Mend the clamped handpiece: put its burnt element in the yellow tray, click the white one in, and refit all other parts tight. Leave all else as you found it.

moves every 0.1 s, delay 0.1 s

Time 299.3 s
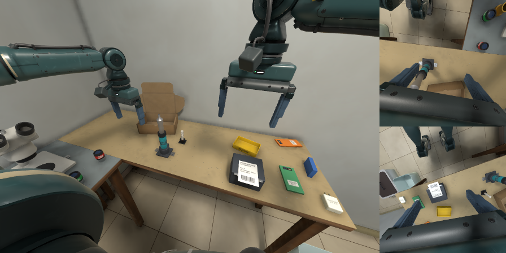C534 R535541318501600500409501541110e587499265 L443567357500600500409500541110e395512299 E524534

hold
B503502505
B509507517
B517514532
B525522547
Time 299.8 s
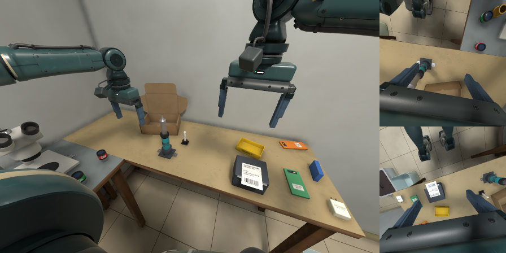C534 R535541318500600501409500541110e588499263 L442566357500600501409500541110e396512299 E524534

B531527559
B535530566
B536532569
B536531567
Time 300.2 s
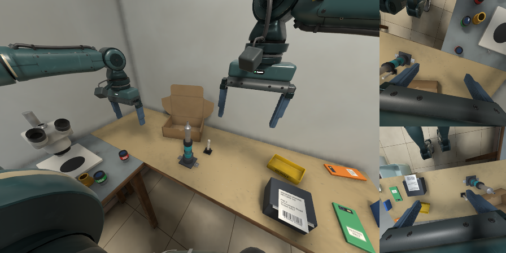C534 R535541318501600500409500541110e589499260 L442567357500600500409500541110e397512299 E524534

B533529563
B527524553
B521518540
B513511525
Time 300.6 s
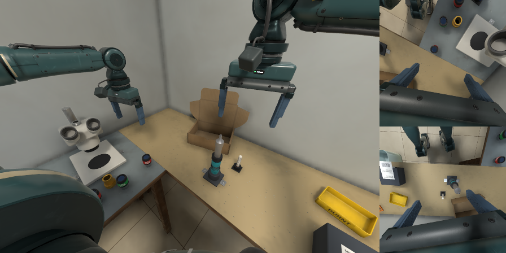C534 R535541318501600500409501541110e588499262 L443567357501600500409500541110e397512298 E524534

B505504510
hold
hold
hold
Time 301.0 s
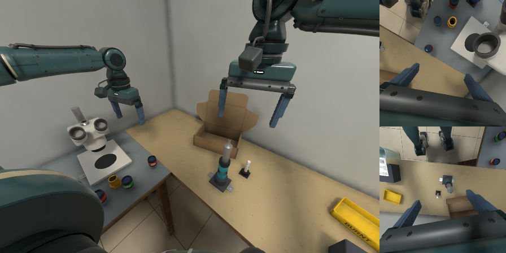C534 R535541318501600500409501541110e587499265 L443567357500600500409500541110e395512299 E524534

hold
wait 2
E497501
E479509
E450522
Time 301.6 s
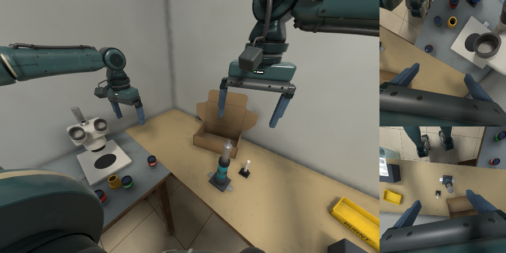C534 R535541318501600500409500541110e587499265 L442567357500600500409500541110e395512298 E524534

E421534
E408540
E416536
E443524
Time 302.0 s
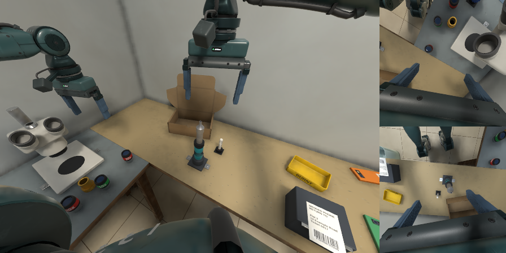C541 R510538325501600501401500515110e574496288 L409564337500600500401500514110e380509268 E509541

hold
hold
hold
hold
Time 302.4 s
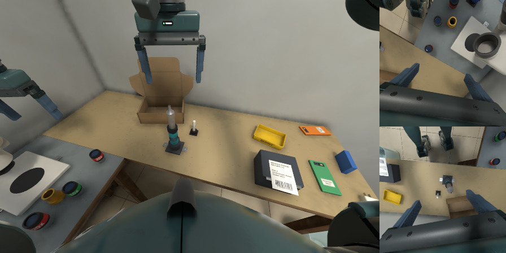C546 R491536325500600501400500495110e561495301 L390562318500600500400500495110e374507245 E497546

hold
hold
R499496501500506500460
R498494503500513500460
R497498504500516500460
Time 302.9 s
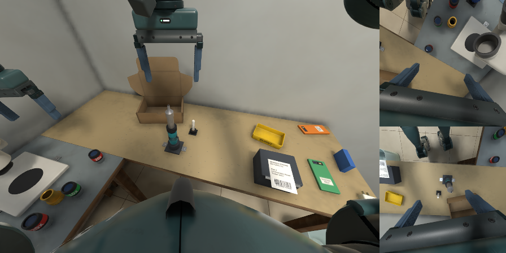C546 R490535326500600501400500501101e560494301 L390562318500600500400500495110e374507244 E497546

R496505505500517500460
R495511507500518500460
R494515508500519500463
R493517509500519500500
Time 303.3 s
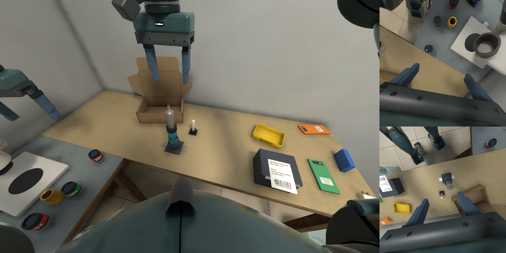C546 R488538328500600500404500528065e558494301 L390562318500600500400500495110e374507244 E497546

R493516509500519500500
R494515509500519500500e492502501
R495515508500518500500e493501500
R495513506500517500500
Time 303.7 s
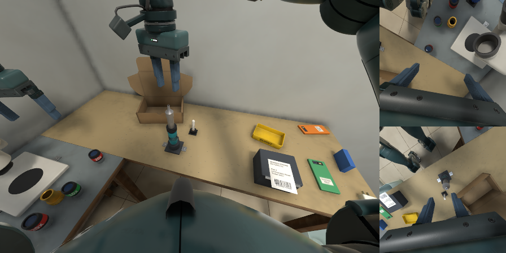C546 R486545332501600500416500554042e554496302 L390562318500600500400500495110e374507244 E497546

R496513504500517500500
R497517504500518501500
R498521503500517501500
R498520502500513500500
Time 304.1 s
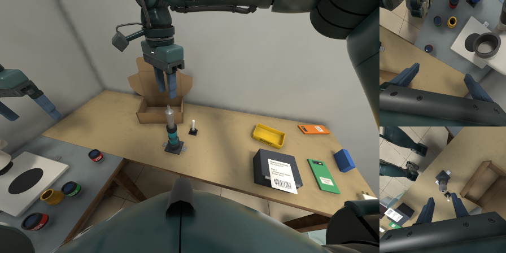C546 R484552334500600500433500574042e552497303 L390562318500600500400500495110e374507244 E497546

R499516501500508500500
R500509500500504500500
hold
hold
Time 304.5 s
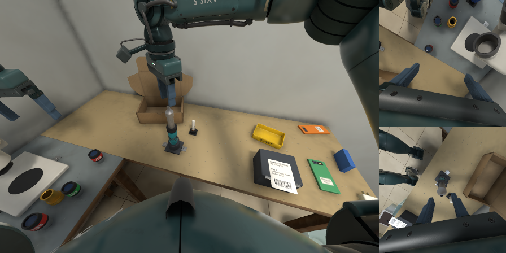C546 R484558335500600500442500581042e552499304 L390562318500600500400500495110e374507244 E497546

hold
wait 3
R500506499
R500513499
R500522499
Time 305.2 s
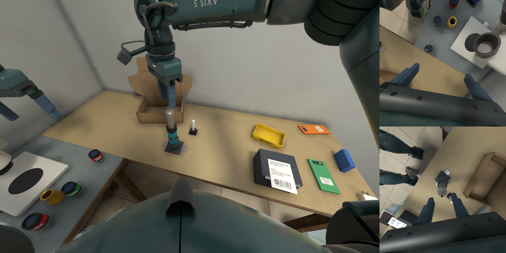C546 R484559334500600500442500581042e552499304 L390562318500600500400500495110e374507244 E497546

R499528498
R499525498
R500517499
R500509499
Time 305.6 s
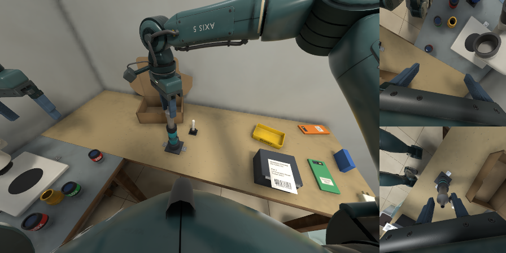C546 R483570334500600500442500581042e552503307 L390562318500600500400500495110e374507244 E497546

R500504500e499498499
R500502500
hold
hold
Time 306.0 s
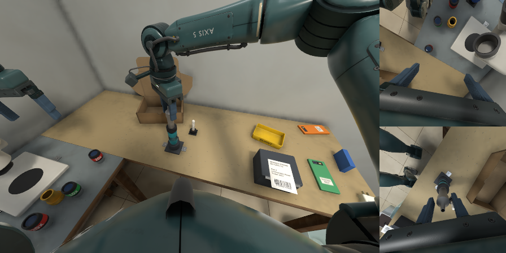C546 R483572334500600500442500581042e552504307 L390562318500600500400500495110e374507244 E497546

R500500500500500500460
R500500500500500500460
R500500500500500500462
hold
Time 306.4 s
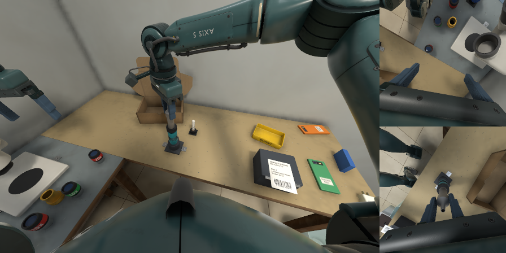C546 R483572334500600500442500581028e552504307 L390562318500600500400500495110e374507244 E497546

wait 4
R500496500
R500491500
R500482500500502500500
R502475501500504500500
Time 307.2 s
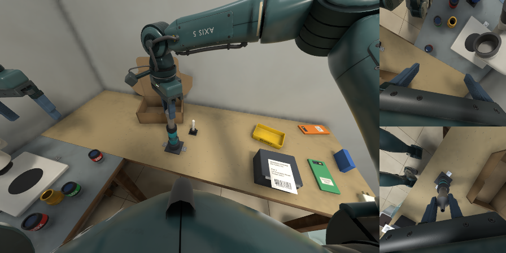C546 R484571333500600500442500581027e552503306 L390562318500600500400500495110e374507244 E497546

R508475501500509500500
R515479502500514500500
R522488503500517500500
R526499503500518500500
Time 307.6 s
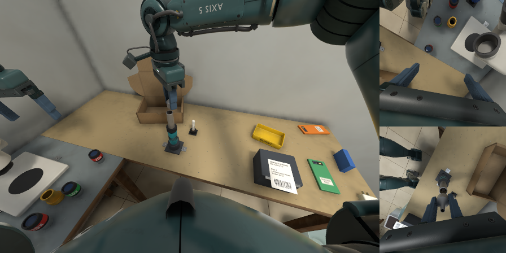C546 R487560334500600500453500588027e555498304 L390562318500600500400500495110e374507244 E497546

R533508504500518500500
R538512505500518499500e530497495
R538517504499519499500e528498495
R535521504499519500500e526501495
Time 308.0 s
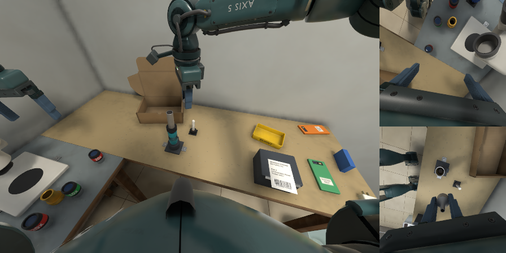C546 R501562336500600500479499598027e567497302 L390562318500600500400500495110e374507244 E497546

R529525503500519500500
R522528502500519499500
R515531501500519499500
R509535501500519500500
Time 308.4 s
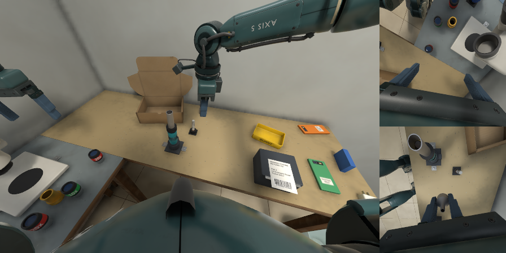C546 R513573338500600500508500600027e576498301 L390562318500600500400500495110e374507244 E497546

R505539501500518500500
R501542500500518500500
R500544499500519500500e497524513
R500544499500519500500e502531514
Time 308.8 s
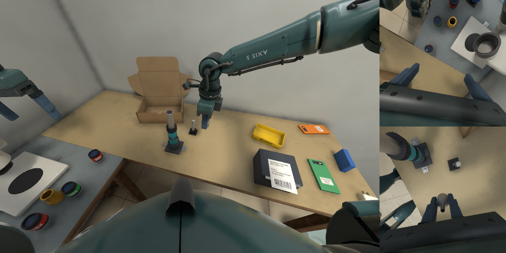C546 R516590338500600500536500593027e575503305 L390562318500600500400500495110e374507244 E497546

R500544500500519500500e500531513
R500542500501518500500e499531511
R500535499501514500500e499526508
R500526500500508500500
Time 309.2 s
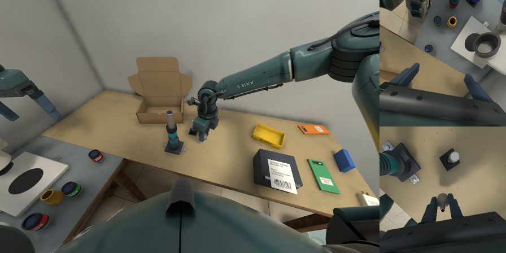C546 R516609338500600500560500580027e575517311 L390562318500600500400500495110e374507244 E497546

R500513500500503500500
R500504500500501500500
hold
hold
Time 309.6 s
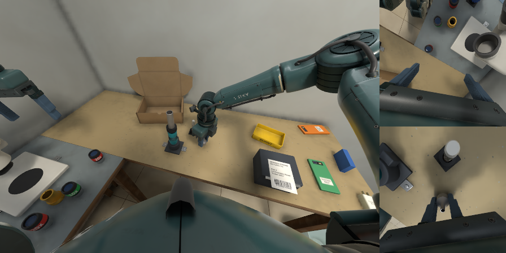C546 R516616338500600500566500575027e574522312 L390562318500600500400500495110e374507244 E497546

R500500500
R500502500
R500503500
R500504500
R500505500e502507501
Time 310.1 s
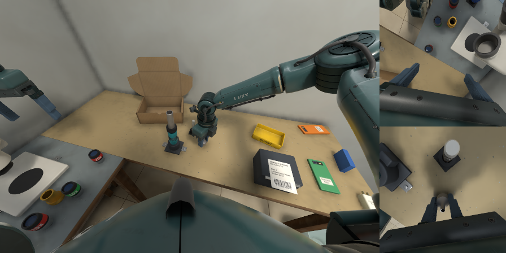C546 R516617338500600500566500575027e574522312 L390562318500600500400500495110e374507244 E497546

R500506499e505511501
R500506500e504510501
R499505500e501507501
R500500500e499499500
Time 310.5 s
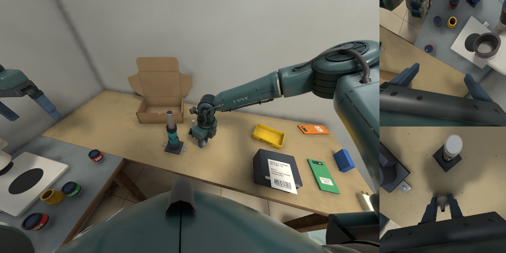C546 R516619338500600500566500575027e575526313 L390562318500600501400500495110e374507244 E497546

hold
hold
hold
hold
hold
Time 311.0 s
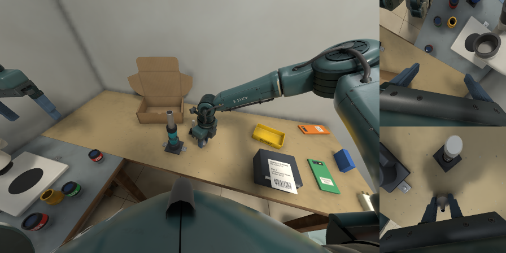C546 R516619338500600500566500575027e575525312 L390562318500600500400500495110e374507244 E497546

R500500500500500500515
hold
hold
hold
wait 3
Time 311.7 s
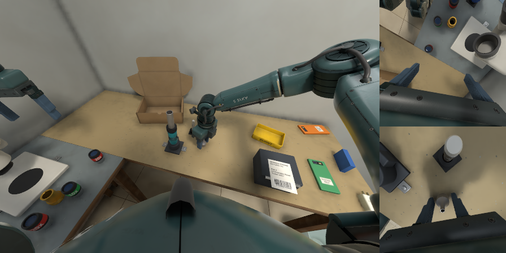C546 R516619338500600500566500575042e575525312 L390562318500600500400500495110e374507244 E497546

hold
R500496500500502500500
R500488500500505500500
R500476500500509500500
R500464500500514500500
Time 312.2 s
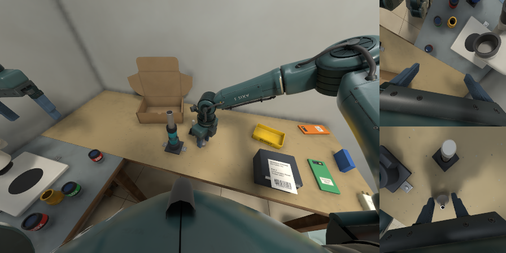C546 R516615338500600500570500571042e575524312 L390562318500600500400500495110e374507244 E497546

R500455501500518500507
R500453501500519500500
R500453501500518500500
R500453500500518499500e502473488
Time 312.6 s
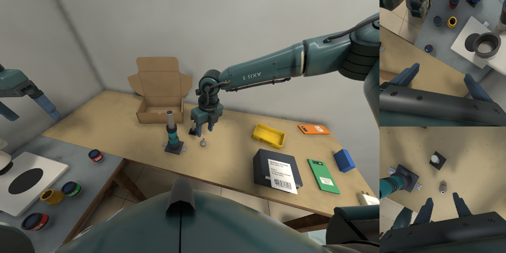C546 R516596338500600500586500550049e579514308 L390562318500600500400500495110e374507244 E497546

R498454500499519499500e499474489
R494457500499519500500e496477490
R489462499500518500500
R482468498500518499500
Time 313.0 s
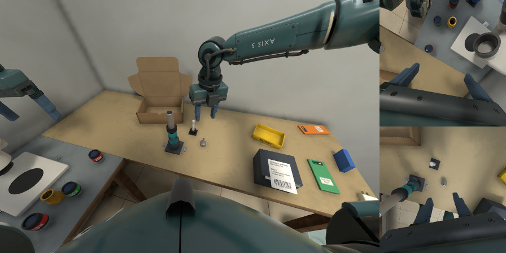C546 R514576338500600500597500524049e579503304 L390562318500600500400500495110e374507244 E497546

R475472498500519500500
R467478497500519500500
R461483496500518500500
R457487495500518500500
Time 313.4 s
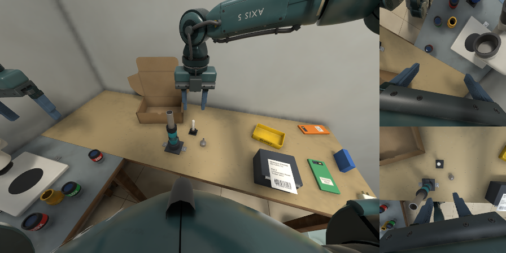C546 R502565336500600500600500496049e569496302 L390562318500600500400500495110e374507244 E497546

R458489495500518500500
R466493495500515500500
R477502497500513500500
R487517499500511500500
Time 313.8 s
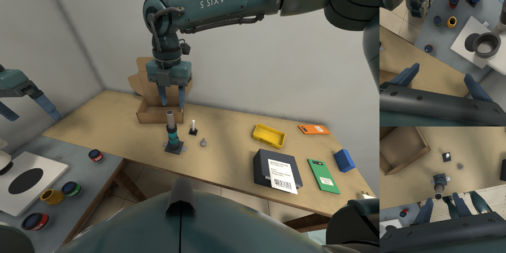C546 R486561334501600500596500472049e554495302 L390562318500600500400500495110e374507244 E497546

R494529499500511500500
R498535499500514500500
R499536500500517500500e493507503
R500537500500519500500
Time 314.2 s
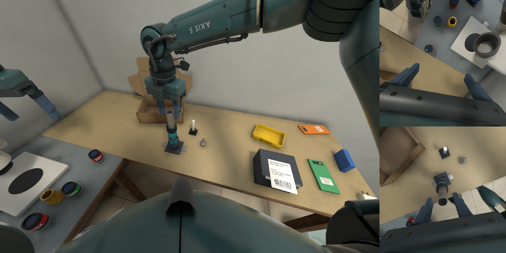C546 R484574334501600500588499453049e549498303 L390562318500600500400500495110e374507244 E497546

R500535499500518500500
R501529499500514501500
R500520500500514500497
R500509500500518500497
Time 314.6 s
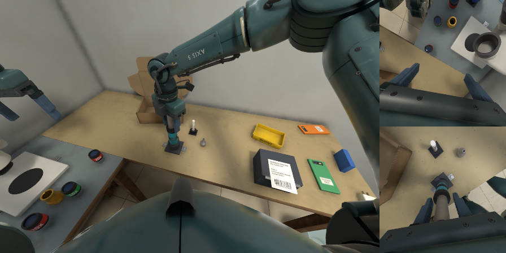C546 R484587334500600500574500433048e546502305 L390562318500600500400500495110e374507244 E497546

R500502500500525500500
R500499500500533500500e497497498
R500500500500539500500
R500500500500541500500
